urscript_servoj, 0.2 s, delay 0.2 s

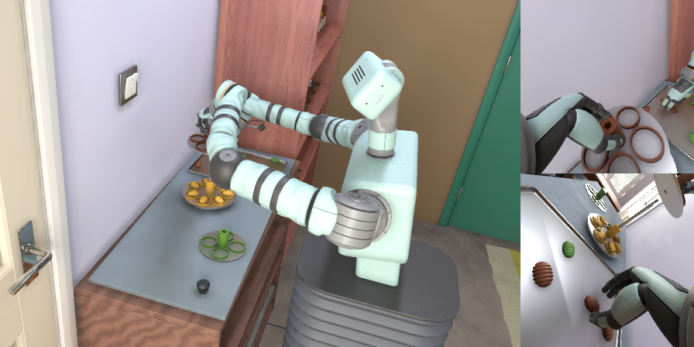R joints 45 59 -20 56 126 -93 -59, 567 -440 52, 16 -4 -99, 28 96 1, 36, tips 13 15 105, 18 63 106, 3 64 106. L joints 101 12 -59 70 83 -85 99, 543 -196 262, -8 -34 -94, -98 20 1, 18, tips 14 -20 105, 18 -50 106, 3 -52 105. Torso joints 222. Base. Camera 94 1142 948, 18 -85 -50, -95 -27 12
servoj([0.7929, 1.0383, -0.3413, 0.9825, 2.1978, -1.6294, -1.0337]) # right
rq_move(141) # right
set_thumb([0.013, 0.015, 0.105]) # right
set_index([0.018, 0.063, 0.106]) # right
set_middle([0.003, 0.064, 0.106]) # right
servoj([1.7558, 0.2116, -1.0226, 1.2246, 1.4490, -1.4893, 1.7280]) # left
rq_move(197) # left
set_thumb([0.014, -0.020, 0.105]) # left
set_index([0.018, -0.050, 0.106]) # left
set_middle([0.003, -0.052, 0.105]) # left
set_torso([0.222])
set_base([0.000, 0.000, 0.0000])

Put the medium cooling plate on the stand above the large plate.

servoj([0.7922, 1.0386, -0.3413, 0.9848, 2.1979, -1.6289, -1.0325]) # right
set_index([0.018, 0.064, 0.106]) # right
set_middle([0.004, 0.064, 0.106]) # right
servoj([1.7493, 0.1507, -1.0266, 1.1501, 1.4100, -1.4298, 1.6700]) # left
rq_move(244) # left
set_thumb([0.015, -0.036, 0.100]) # left
set_index([0.017, -0.038, 0.101]) # left
set_middle([0.003, -0.048, 0.103]) # left
